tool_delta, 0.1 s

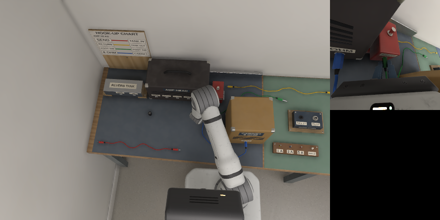R 153 1554 611, 51 66 55, 82 -56 -9, 14. Base. Camera 1609, -9 93 35, 100 10 0

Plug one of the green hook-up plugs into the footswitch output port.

R514500513500504500486 B500500500
